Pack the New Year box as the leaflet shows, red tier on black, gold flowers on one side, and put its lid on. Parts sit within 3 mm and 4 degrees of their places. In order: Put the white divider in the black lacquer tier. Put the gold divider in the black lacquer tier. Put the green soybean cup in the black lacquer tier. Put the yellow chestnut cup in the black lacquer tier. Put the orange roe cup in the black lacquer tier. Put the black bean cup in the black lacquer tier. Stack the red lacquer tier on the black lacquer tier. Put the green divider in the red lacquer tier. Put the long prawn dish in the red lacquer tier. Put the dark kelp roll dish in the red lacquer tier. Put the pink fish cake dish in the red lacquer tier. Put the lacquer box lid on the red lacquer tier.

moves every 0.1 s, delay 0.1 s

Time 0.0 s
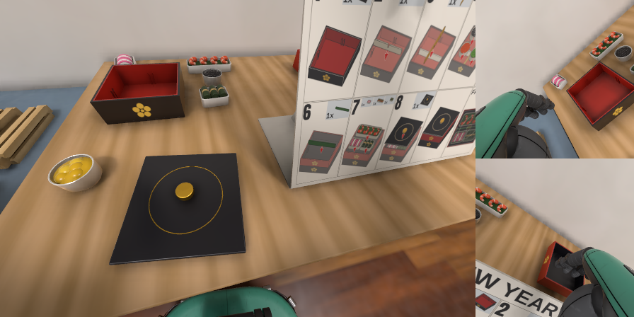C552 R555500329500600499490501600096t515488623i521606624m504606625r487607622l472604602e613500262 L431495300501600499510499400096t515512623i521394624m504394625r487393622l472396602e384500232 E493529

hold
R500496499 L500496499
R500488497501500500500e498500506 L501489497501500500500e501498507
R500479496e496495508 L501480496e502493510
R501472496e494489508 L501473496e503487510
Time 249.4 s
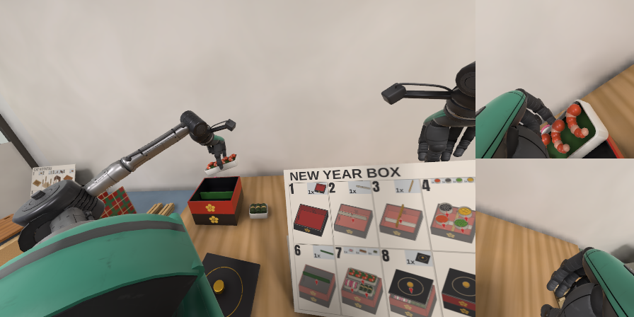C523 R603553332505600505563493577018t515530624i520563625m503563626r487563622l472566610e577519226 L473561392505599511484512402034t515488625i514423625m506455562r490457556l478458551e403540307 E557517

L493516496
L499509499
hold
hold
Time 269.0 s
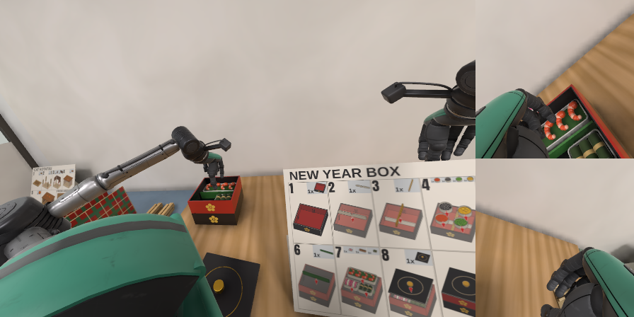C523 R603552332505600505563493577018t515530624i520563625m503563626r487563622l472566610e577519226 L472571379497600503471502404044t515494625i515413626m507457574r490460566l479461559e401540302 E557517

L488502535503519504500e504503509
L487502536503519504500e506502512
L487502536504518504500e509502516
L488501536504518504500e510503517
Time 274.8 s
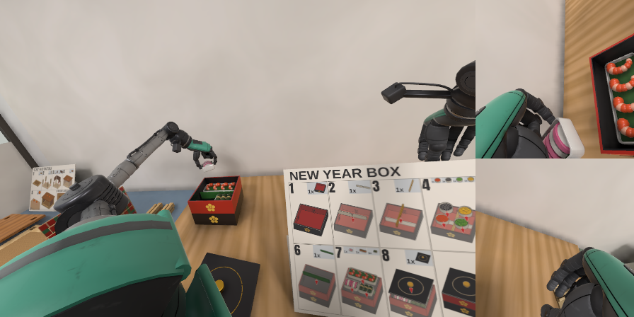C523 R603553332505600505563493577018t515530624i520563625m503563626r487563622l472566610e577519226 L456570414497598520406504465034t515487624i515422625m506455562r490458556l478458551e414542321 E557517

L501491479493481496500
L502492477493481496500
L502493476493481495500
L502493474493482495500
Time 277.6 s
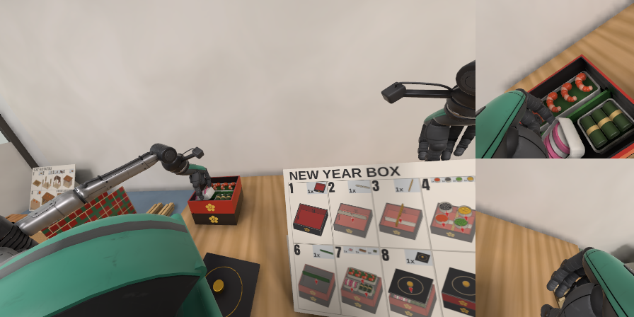C523 R603553332505600505563493577018t515530624i520563625m503563626r487563622l472566610e577519226 L458583377513598488474491404034t515487624i515422625m506455562r490458556l478458551e396541291 E557517

Lt502500500i500499500r500501500
L499501502t501501500i499498500r500501500
Lt500501500i499498500
Lt500502500i500498500
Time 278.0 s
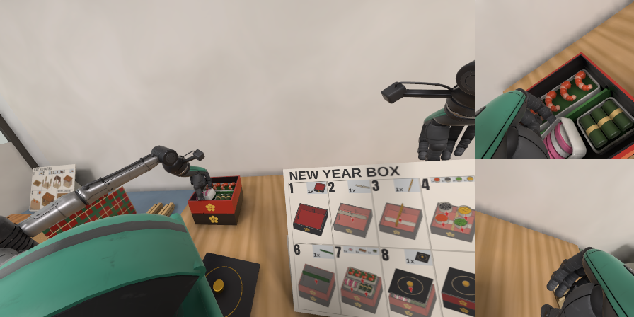C523 R603553332505600505563493577018t515530624i520563625m503563626r487563622l472566610e577519226 L458583378513598488474491404037t517490625i515420625m506455562r490458556l478458551e397540291 E557517

L500499500t498499500i500503500m500502512r500502510l501503509
L500495499501500502500i501507500
L499493498503499503500i500504500
L498496497506497506500t500490499i501507499m500499501r500499501l500500501
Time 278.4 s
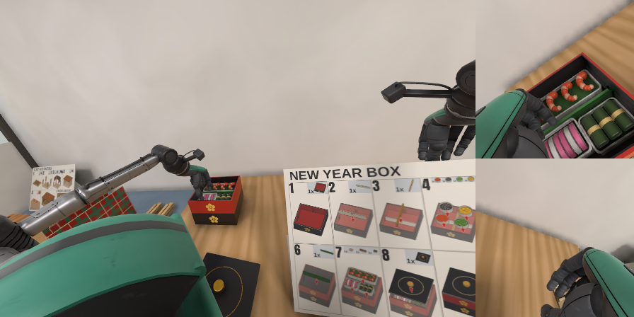C523 R603552332505600505563493577018t515530624i520563625m503563626r487563622l472566610e577519226 L458582378511599489475492404034t515489625i515424626m506457573r490460565l479461559e397540291 E557517

L497500497509495508500t500498500i500502500m500500501r500499500l500500501
L498502497508496508500t500495500i500504500
L499502497507497506500t500496500m500500501r500500501
hold
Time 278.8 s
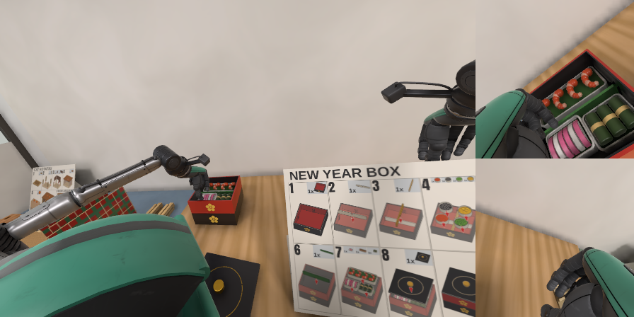C523 R603552332505600505563493577018t515530624i520563625m503563626r487563622l472566610e577519226 L456583377501600500481500402025t515483624i515428625m506457574r490459566l479461560e396537288 E557517

Lt500495500
L499500500t500499500i500501500
Lt501493499i501508499m500500499r500500499l500500498
Lt500498500i500501500m500499500r499500500l500500499
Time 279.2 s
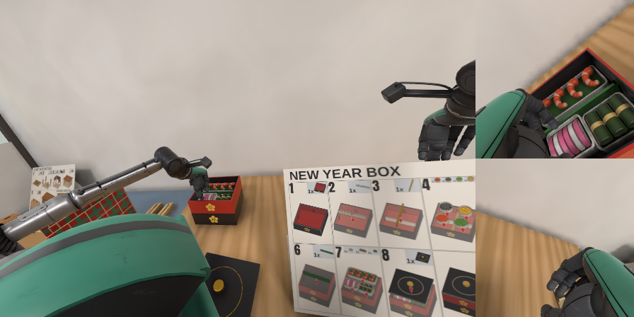C523 R603553332505600505563493577018t515530624i520563625m503563626r487563622l472566610e577519226 L456583377500600501481501402021t515479624i515429625m506457574r490460566l479461560e396537288 E557517

Lt500495499i500504499m500500499r500500499
Lt499501500i499497500m500500501r500500501
hold
Lt500502501
L501500501500499500500
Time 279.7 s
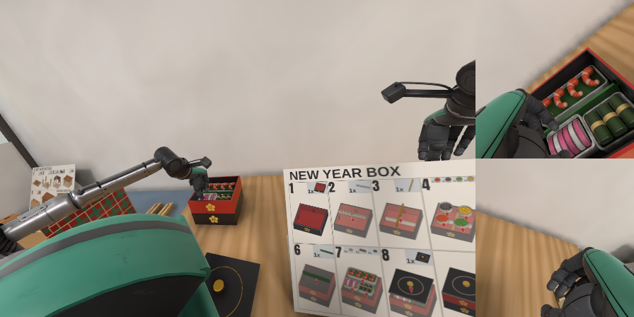C523 R603553332505600505563493577018t515530624i520563625m503563626r487563622l472566610e577519226 L456583377500600501481501402017t515476624i515431625m506457574r490460566l478461559e396537288 E557517

L503500502500498501500
L504501502500498501500
L503502501
L501504500
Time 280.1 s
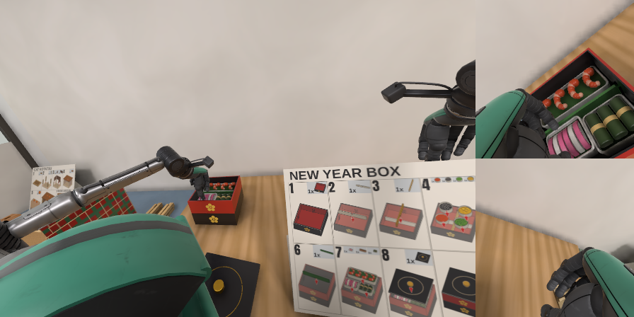C523 R603553332505600505563493577018t515530624i520563625m503563626r487563622l472566610e577519226 L457583378499600501483501401019t515477625i515430625m506457575r490460566l478461559e396537289 E557517

L500504500
L499503500
L499502500
hold
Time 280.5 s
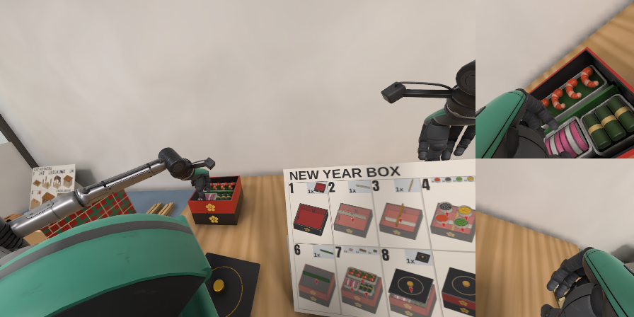C523 R603552332505600505563493577018t515530624i520563625m503563626r487563622l472566610e577519227 L457584378499600501483501401018t515477625i515430625m506457575r490460566l478461559e396537290 E557517

Lt500499500i500501501
Lt500495499i500502500m500500499r500500499
Lt500491499i501506499m500500497r500500498l501500499
Lr500500497l501500497
Lm500500497r500500497
L499502499t500493498m500500497r500500497l500500497
L498502497500501500500t500494498i500503499m500500497r500500497
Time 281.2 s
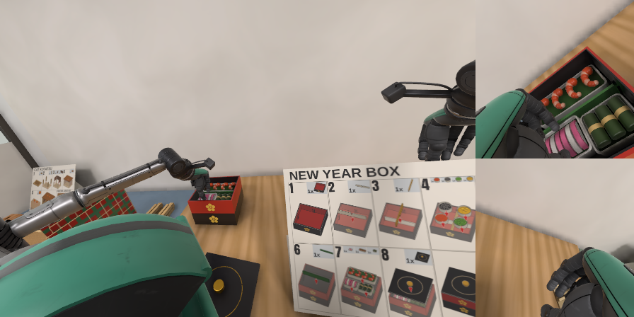C523 R603552332505600505563493577018t515530624i520563625m503563626r487563622l472566610e577519227 L457584378499600501483501401015t515475625i516433625m506456571r490460563l479461556e396537289 E557517

L497502496500502500500t500496499i500502500m500500497r500500497l500499498
L497502495m500500497r500499498
L496502494499502500500t500497500i501507499l500499499
L496502494499502500500i501507499m500499498r500499499l500499499
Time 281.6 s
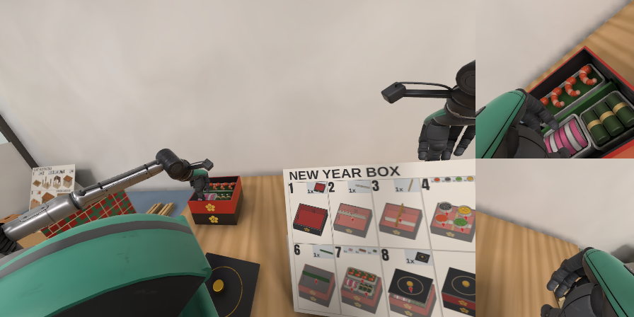C523 R603553332505600505563493577018t515530624i520563625m503563626r487563622l472566610e577519226 L457584376500600502481502402014t516472624i515430626m506456567r490459560l479460554e396537287 E557517

L497502496r500499498
Lt500498499i500504499m500500499r500499499
L500500500499499500500t500499500i500501500m500501500r500500501
L501497501499498500500t500501500i500499500m500501501r500501501l500501501
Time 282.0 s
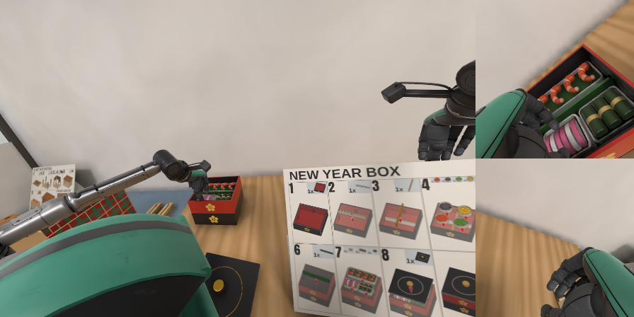C523 R603553332505600505563493577018t515530624i520563625m503563626r487563622l472566610e577519226 L456584375500600502480501402015t516472624i515430625m506456565r490458559l478459553e395537286 E557517

L500495501t500502500i500499500e501503503
L500493501i500499500
Lt500503500i499500500m500500503r500500502l500500502
Li500501500m500500505r500500504l500500503
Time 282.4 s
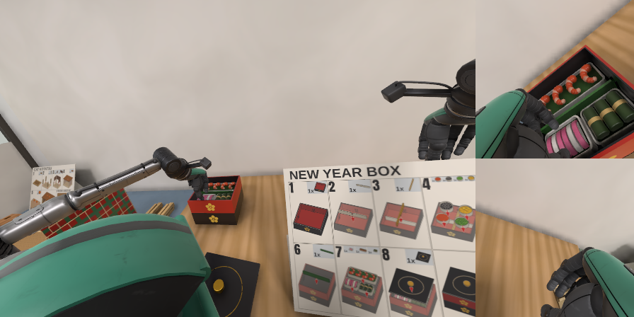C523 R603552332505600505563493577018t515530624i520563625m503563626r487563622l472566610e577519226 L456582375500600501482501402016t515474624i515429626m506457566r490459560l478460554e395537286 E557517

Lm500500506r500500504
Lm500500502r500501503
Lm500500502r500500502l501500502
L500500500m500500502r500500502
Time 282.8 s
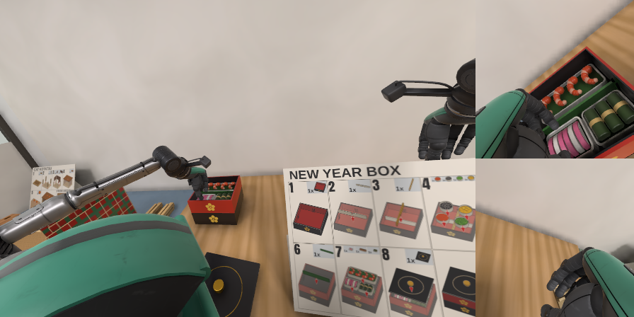C523 R603552332505600505563493577018t515530624i520563625m503563626r487563622l472566610e577519226 L456582375500600501482501402018t515476624i515430626m506457572r490460565l478460557e396537286 E557517

L501502501
L501503502501501500500l500501501
L500504502
L499504501
